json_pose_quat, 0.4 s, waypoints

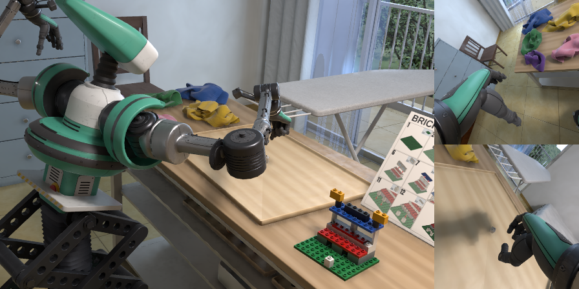R 536 -283 96, -1 0 -100, 95 30 -1, 15, tips 17 26 106, 17 68 108, 6 44 74, -10 41 66, -21 39 59. L 196 471 289, -2 1 -100, -90 -43 2, 96, tips 15 12 123, 21 -106 124, 4 -106 125, -13 -107 122, -28 -104 102. Base. Camera -658 -1230 719, 66 65 -39, 72 -70 5
{"right": {"position": [0.536, -0.283, 0.096], "rotation": [0.003, -0.590, -0.808, 0.002], "gripper": 0.015, "thumb": [0.017, 0.026, 0.106], "index": [0.017, 0.068, 0.108], "middle": [0.006, 0.044, 0.074], "ring": [-0.010, 0.041, 0.066], "little": [-0.021, 0.039, 0.059]}, "left": {"position": [0.196, 0.471, 0.289], "rotation": [0.003, 0.844, -0.536, -0.009], "gripper": 0.096, "thumb": [0.015, 0.012, 0.123], "index": [0.021, -0.106, 0.124], "middle": [0.004, -0.106, 0.125], "ring": [-0.013, -0.107, 0.122], "little": [-0.028, -0.104, 0.102]}, "base": [0.000, 0.000, 0.000]}

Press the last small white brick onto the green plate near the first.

{"right": {"position": [0.569, -0.246, 0.040], "rotation": [0.002, -0.576, -0.817, -0.001], "index": [0.018, 0.068, 0.108], "ring": [-0.010, 0.041, 0.065]}}
